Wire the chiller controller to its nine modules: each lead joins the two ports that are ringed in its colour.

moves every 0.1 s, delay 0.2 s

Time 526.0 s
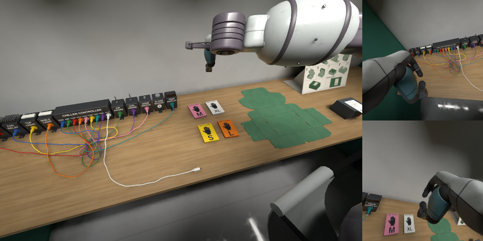C547 R534576399504594534512466593006t524539633i527577636m509554593e640528326 L362557277521598495561483423006t524460633i526423635m509446593e350539151 E473547

hold
hold
hold
hold
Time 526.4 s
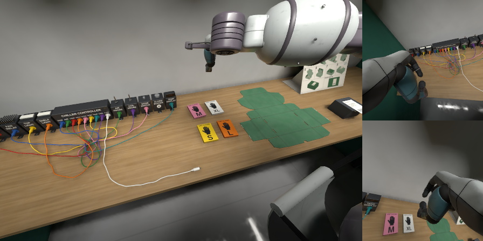C547 R534575399505594534512466593006t524539633i527577636m509554593e641528327 L362558277522598495561483423006t524460633i526423635m509446593e351539151 E473547

hold
hold
L509506503501501500500
L521512507501501499500
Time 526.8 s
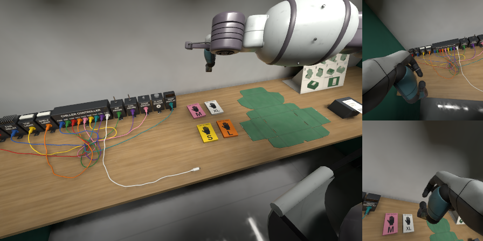C547 R534576399505594534512466593006t524539633i527577636m509554593e640528327 L362558277521598495561483423006t524460633i526423635m509446593e351539151 E473547

L533520515502502499500
L537526523503503498500
L532529535503504498500
L523529543503504498500
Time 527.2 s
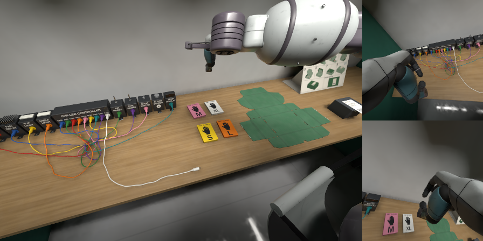C547 R534575399505594534512466593006t524539633i527577636m509554593e640528327 L373565283523597497559484421006t524460633i526423635m509446593e349540155 E473547

L522528546503504498500
L526528544503503498500e491507541
L532527541504503498500
L535524539504503498500
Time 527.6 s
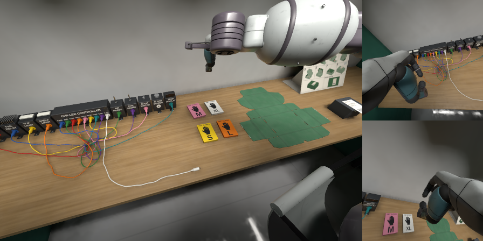C547 R534576399505594534512466593006t524539633i527577636m509554593e640528327 L384577300525597499554485417006t524460633i526423635m509446593e345543171 E473547

L538525536503503498500
L540524535503503498500e498511545
L542523533503503499500e500511545
L544522532503503499500e501513545
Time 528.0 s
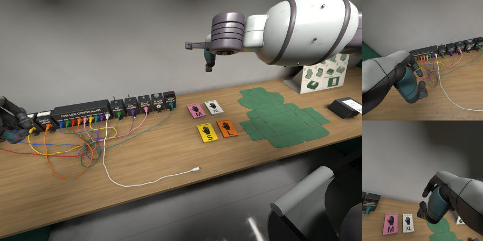C547 R534576399505594534512466593006t524539633i527577636m509554593e640528327 L399587315528596502550487415006t524460633i526423635m509446593e343548190 E473547

L546522529503503498500e504515545
L547523527503502498500e506516545
L548520524503502499500e508516545
L550521522503502499500e510518545
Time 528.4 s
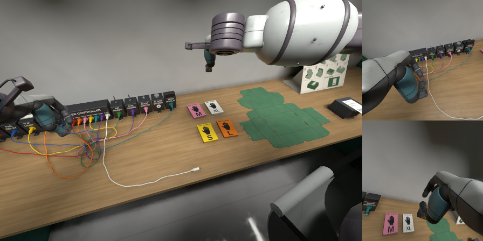C547 R534576399505594534512466593006t524539633i527577636m509554593e640528327 L417596328530595504546489412006t524460633i526423635m509446593e344553209 E473547

L551521519503503499500e512519544
L552520517503503498500e515519543
L552521514503502498500e517520542
L553520512503502498500e519520541
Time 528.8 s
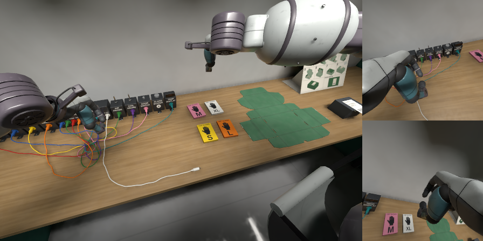C547 R534575399505594534512466593006t524539633i527577636m509554593e640528327 L441605337532594506543491410006t524460633i526423635m509446593e349561228 E473547

L554521509502503499500e521522540
L554520507502503499500e523522539
L554521504503502498500e524523536
L554522501503502498500e525525534
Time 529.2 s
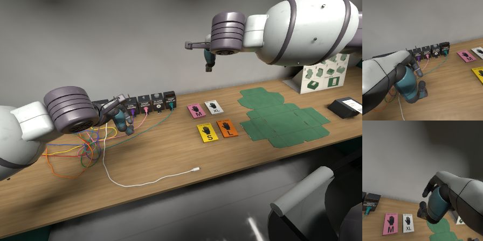C547 R534575399505594534512466593006t524539633i527577636m509554593e640528327 L460613341534594507539493408006t524460633i526423635m509446593e358569245 E473547

L554522498503503498500e527525531
L554522496503503499500e529526529
L553523493503503499500e530527526
L552524489502503498500e530529523
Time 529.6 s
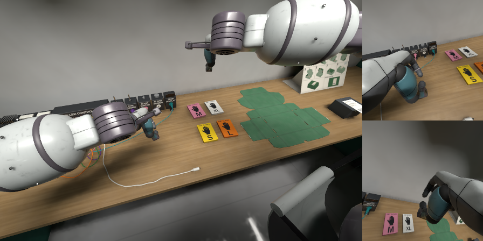C547 R534575399505594534512466593006t524539633i527577636m509554593e640528327 L483622340536593510536496407006t524460633i526423635m509446593e369579258 E473547

L549525484502503498500e529530518
L545525480503503498500e527530513
L537527473e521530504
L528530468502502499500e515530495
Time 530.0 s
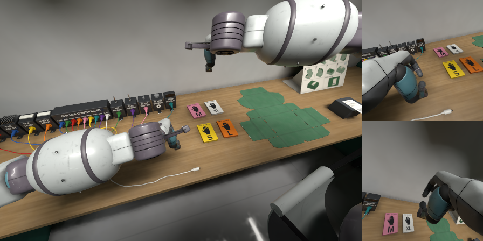C547 R534575399505594534512466593006t524539633i527577636m509554593e640528327 L503631334539592511532498405006t524460633i526423635m509446593e381591266 E473547

L519533469502502499500e509528488
L513538474e506527485
L508541483e505524485
L505541491e505521486
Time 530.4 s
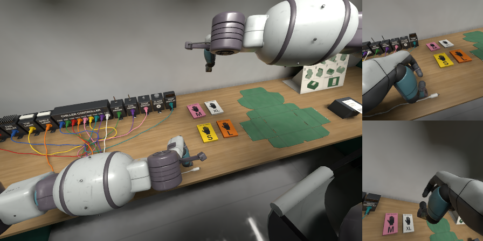C547 R534576399505594534512466593006t524539633i527577636m509554593e640528327 L512645323540591513530500404006t524460633i526423635m509446593e386603263 E473547

L504534496e504516489
L503525499e503512493
L502512501
hold
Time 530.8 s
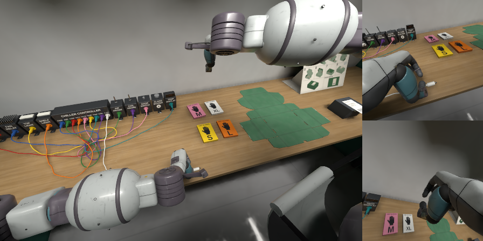C547 R534576400505594534512466593006t524539633i527577636m509554593e640528327 L514659320540591512530500404006t524460633i526423635m509446593e388610259 E473547

L500499501
hold
L501501500
L508506501500501500500
L515511503500503500500
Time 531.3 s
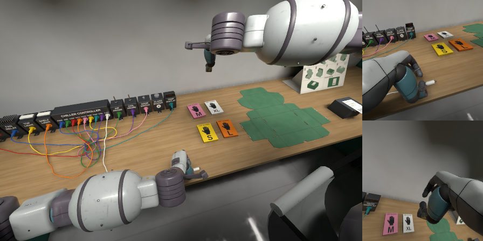C547 R534576399505594534512466593006t524539633i527577636m509554593e640528327 L514660320540591512530500404006t524460633i526423635m509446593e388611258 E473547

L515515503e511507505
L510515503500502500500e507505503
L505513501e504505499
L501511500e502505497
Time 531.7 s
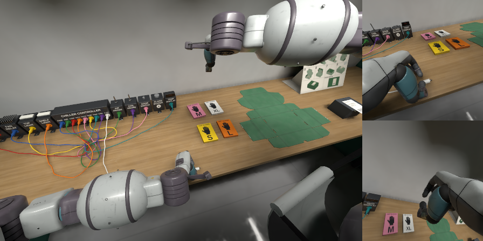C547 R534576399505594534512466593006t524539633i527577636m509554593e640528327 L519665321540591511527500404006t524460633i526423635m509446593e393613260 E473547

L500507499e500502497
Le500501499
Lt500501501
hold
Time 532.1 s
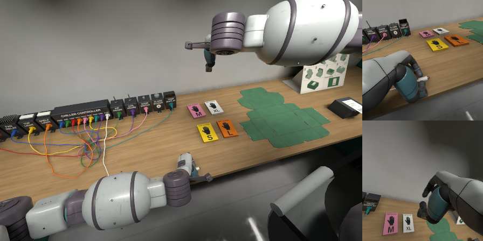C547 R534576400505594534512466593006t524539633i527577636m509554593e640528327 L520668322541591511526500403005t525460632i526423635m509446593e393614260 E473547

Li500501500
Lt500497501i501505500
hold
Li500505500
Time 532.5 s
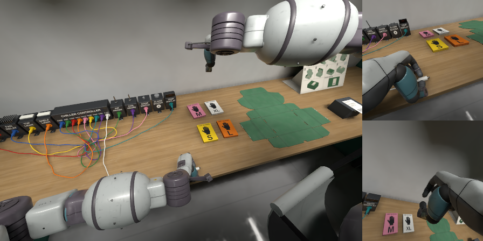C547 R534576399505594534512466593006t524539633i527577636m509554593e640528327 L520668321541591511526500403004t525459632i527424635m509446593e393614260 E473547

Lt499502501i499500500
Lt500498499i501503498m500500499
Lt500494497i501507496m500501496
Lt501490496i502509495
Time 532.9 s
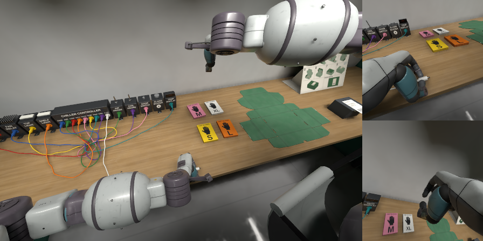C547 R534576399505594534512466593006t524539633i527577636m509554593e640528327 L520668321541591511526500403001t525458632i527428635m509446592e393614260 E473547

Lm500500496
Lt501490497i502508496m500500496
Lm500500496
Lm500500496
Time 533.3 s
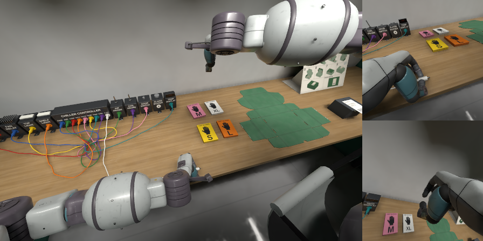C547 R534575399505594534512466593006t524539633i527577636m509554593e640528327 L520668321541591511526500403000t525457631i528429634m509446587e393614260 E473547

Li501509496m500500496
hold
L500501501m500500496
L500497501
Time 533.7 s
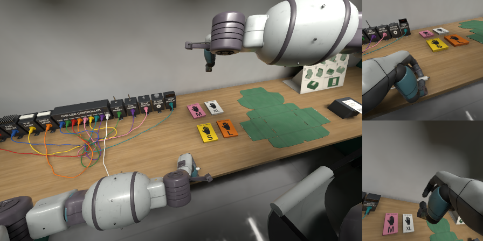C547 R534576399505594534512466593006t524539633i527577636m509554593e640528327 L520668321541591511526500403000t525456632i528429634m509446583e393614260 E473547

L500492501
L500484500t501492497i501508497m500498498e498493505
L500478500t500496498i500505498e497490507
L500473500t500497499i500504499e497489509
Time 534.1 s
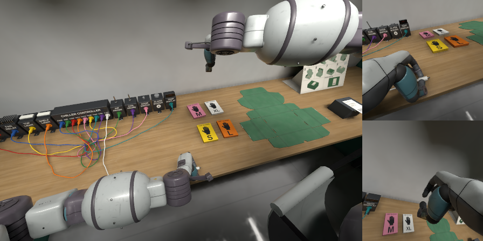C547 R534576399505594534512466593006t524539633i527577636m509554593e640528327 L520665321541591511526500403000t525456632i527429635m509446579e393613260 E473547

L500472500i501504498e498489508
L500481500e499493506
Le499496503
Lt501495498
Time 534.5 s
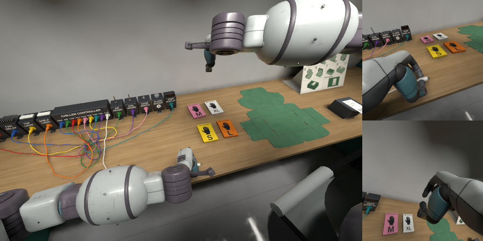C547 R534576400505594534512466593006t524539633i527577636m509554593e640528327 L520655322541591511526500403000t524457633i527429635m509444578e392609264 E473547

Lt501496498
hold
L499499501500499500500
L496494505500496499500
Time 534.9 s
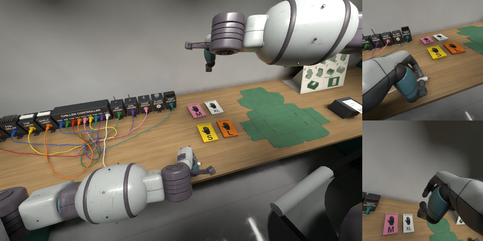C547 R534576399505594534512466593006t524539633i527577636m509554593e640528327 L520655321541591511526500403000t524457632i527429635m509444578e392609264 E473547

L493487512499492498500
L488479520498488497500e502497506
L485473526498484496500e504495509
L483469529498482496500e506495510
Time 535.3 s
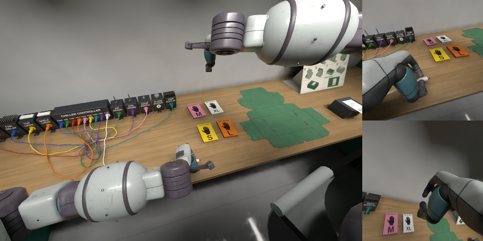C547 R534575399505594534512466593006t524539633i527577636m509554593e640528327 L517650326542590514536498407000t525457632i527429635m509444578e393609265 E473547

L483469528497481496500e509495511
L483469527497481496500t501494498i501505497e510495512
L483470527498481496500t501493497i501506496e510496513
L482472528498481497500t501492497i501507496e511496513
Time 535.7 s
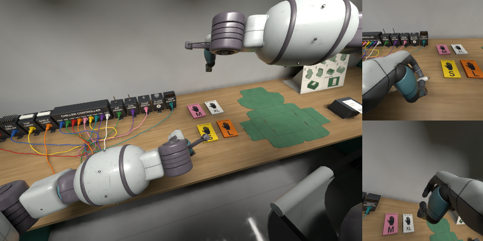C547 R534576399505594534512466593006t524539633i527577636m509554593e640528327 L509636339543588522561490421000t525457632i527429635m509444578e395607269 E473547

L482476529498482497500t501491496i501508496e512497513
L482479531498482497500t502490496i502509496e512497512
L482485530498481496500e513499511
L481490532499481496500i502510495e513499510
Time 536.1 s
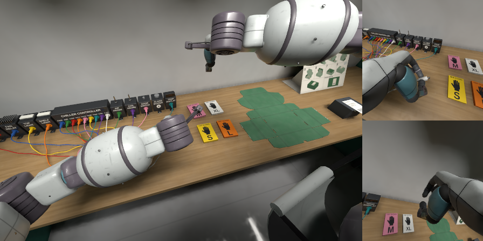C547 R534576399505594534512466593006t524539633i527577636m509554593e640528327 L503627350541586529576485437000t524456632i527429635m509444578e399605273 E473547

L480497533499481496500t501490495e512502508
L479504534500481496500e513504506
L478509535500481496500e513506505
L478517536501482496500e514508503
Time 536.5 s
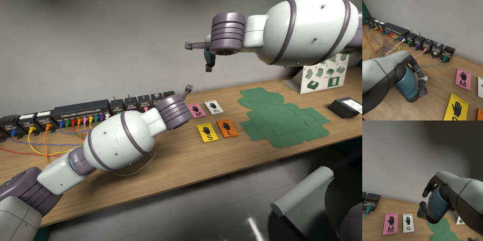C547 R534576399505594534512466593006t524539633i527577636m509554593e640528327 L494625364537585538589479460000t525456633i527429635m509444578e404606277 E473547

L478526537501482497500e515510502
L478531537502482497500e516511501
L479533536502482496500e517511502
L479535535502483496500e519510503
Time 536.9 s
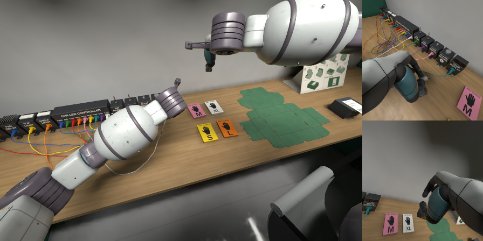C547 R534575399505594534512466593006t524539633i527577636m509554593e640528327 L485634379531582547595474483000t524456633i527429635m509444578e410610278 E473547

L480535535501483496500e522508506
L483534534499483496500e526506509
L487535531496483496500e531503513
L490532530494484495500e534498516
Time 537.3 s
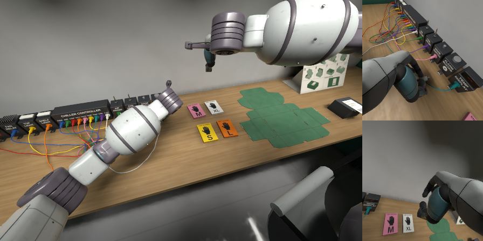C547 R534576399505594534512466593006t524539633i527577636m509554593e640528327 L476648394524581554594468507000t524456633i527429635m509444578e419613280 E473547

L493528528492485495500e531488521
L495518522493489496500e521479522
L496507517495493497500e510476520
L496499512e503480514
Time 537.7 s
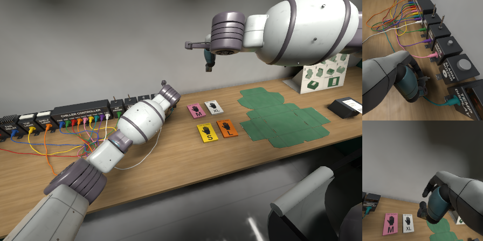C547 R534576399505594534512466593006t524539633i527577636m509554593e640528327 L473659405519585549588463529000t524456633i527429635m509444578e431609288 E473547

L498499507e500487509
L499499504t502491496i501508496e497490505
L499499502t502494498i501505498e496491504
L500500501t501495498i500504498e496492504
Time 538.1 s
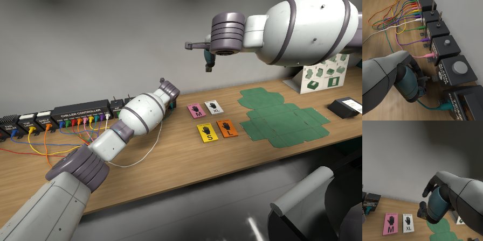C547 R534576400505594534512466593006t524539633i527577636m509554593e640528327 L472659409519585548587463532000t525456633i527429635m509444578e431602292 E473547

L500500501500500500500e496493504
L500500500t501495498e498496502
Li501505498e499498501
hold
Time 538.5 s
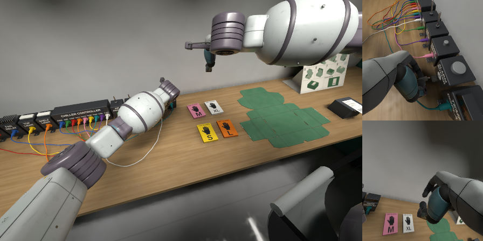C547 R534576399505594534512466593006t524539633i527577636m509554593e640528327 L472659409519585548587463532000t525456633i527428635m509444578e430600293 E473547

hold
hold
L499499506
L498499511e505489508
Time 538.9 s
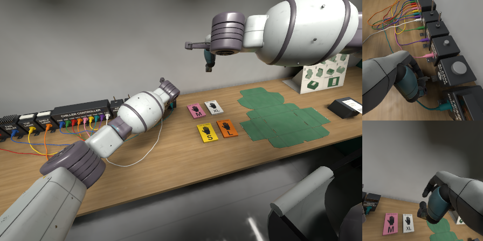C547 R534576399505594534512466593006t524539633i527577636m509554593e640528327 L472659409519585548587463532000t525456633i527428636m509444578e430599294 E473547

L498499513e506485510
L497499513e506485510
L498500511e506488508
L498499509e504488508
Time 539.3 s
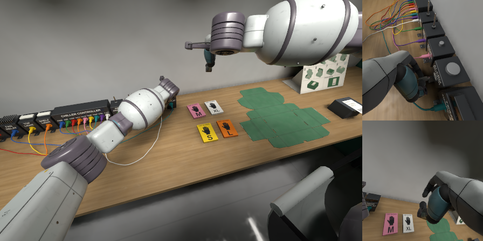C547 R534576400505594534512466593006t524539633i527577636m509554593e640528327 L471659414519586548587463532000t525456633i527428636m509444578e432595297 E473547

L498500507e503489506
L497499506e502491505
Le501494504
hold
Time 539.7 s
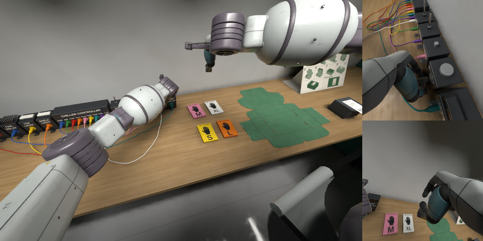C547 R534576400505594534512466593006t524539633i527577636m509554593e640528327 L470659417519585548587463532000t525456633i527428636m509444578e433590299 E473547

Lt502494497i501507497
Lt502495498i501505498
Lt502493497i501507497m500500501
L500501501t502488494i502511494m500501502
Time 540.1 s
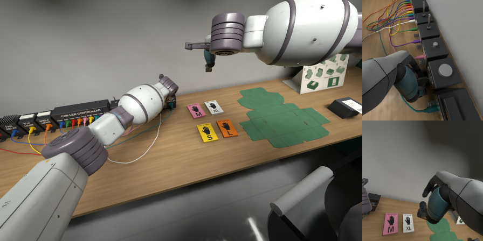C547 R534576400505594534512466593006t524539633i527577636m509554593e640528327 L470659417519585548587463532000t525456633i527429636m509444578e433590300 E473547

L499501502t504481490i504518489
L499500504t504477487i504521486
L499500505499499500500t505475485i505523485m500500499
Lt505474484i505524484m500499499
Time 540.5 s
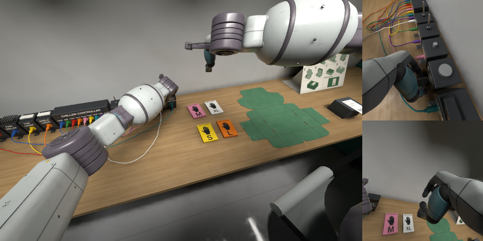C547 R534576400505594534512466593006t524539633i527577636m509554593e640528327 L470659418519585548587463532000t524456633i527429635m509445580e434590300 E473547

L499501504500500500500
L499501503
Lm500500499
hold
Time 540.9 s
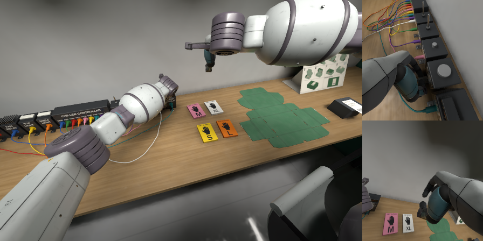C547 R534576400505594534512466593006t524539633i527577636m509554593e640528327 L469659418518586548587463533000t524455633i527429635m509444579e434590300 E473547

L498501505
L497500508
L497500510
L497500511
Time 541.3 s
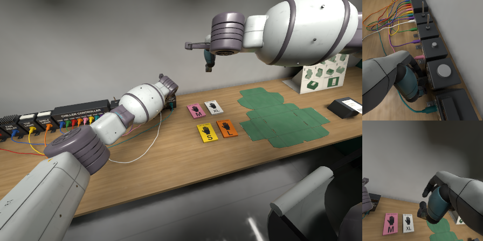C547 R534576400505594534512466593006t524539633i527577636m509554593e640528327 L469659419518586548587463533000t523455632i527429635m509444578e435589301 E473547

L497500510t505475485i505525483
L496500507
hold
L497500507
hold
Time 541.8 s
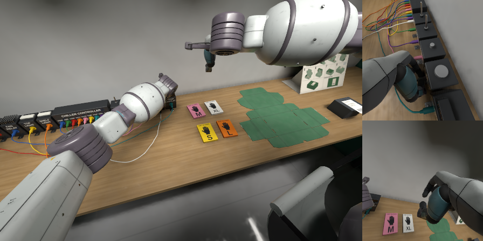C547 R534575400505594534512466593006t524539633i527577636m509554593e640528327 L469659421518586548587463533000t522455632i527429636m509444578e436589301 E473547

hold
L499501503t503487493i503514492
L499501500t501500500i500501500
L499501499t500501500i499500500
L499499499i499499500
L499493496t500500499i500499500
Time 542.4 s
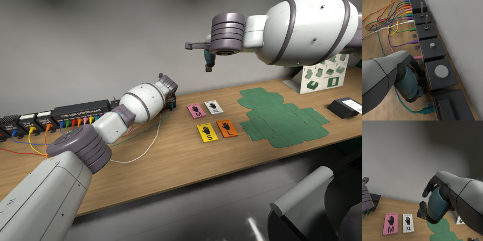C547 R534576400505594534512466593006t524539633i527577636m509554593e640528327 L469659420518585549587463533000t522456633i528429636m509444578e435589300 E473547

L498484491t500500499i500498500e483494499
L501475484t500504500i499495500m500500501e473485499
L504468477t501504501m500501506e470482498
L510465471m500502509e474491495
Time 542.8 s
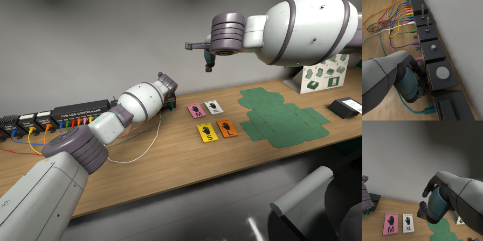C547 R534576399505594534512466593006t524539633i527577636m509554593e640528327 L468655417518586549587463533001t522457632i527427636m509444578e429587300 E473547

L513465470t502501501m500502509e479498493
L510478479i500500499m500500507
Lm500499506
hold
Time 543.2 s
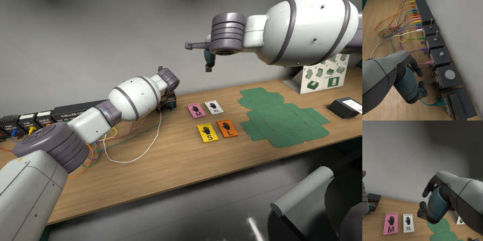C547 R534576399505594534512466593006t524539633i527577636m509554593e640528327 L473641406518585549587463533005t523460633i526423636m509446588e420584298 E473547

L501501501
hold
hold
hold
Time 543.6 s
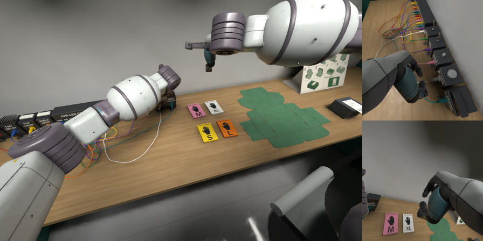C547 R534576399505594534512466593006t524539633i527577636m509554593e640528327 L473640405519586548587463533006t524460634i526423635m509445593e420584297 E473547

L501499500
hold
L500500500
hold
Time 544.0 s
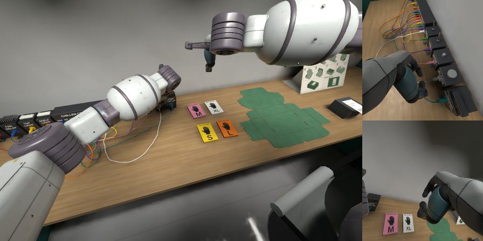C547 R534576399505594534512466593006t524539633i527577636m509554593e640528327 L473640405519586548587463533006t524460634i526423635m509445593e421584298 E473547

hold
L494495493500502500500t500504500i500496500
L486490485499505501500t500507500i499493500
L476483475499509502500t500510500i499490500
L471478468498511502500t500511500i498489500e453490479
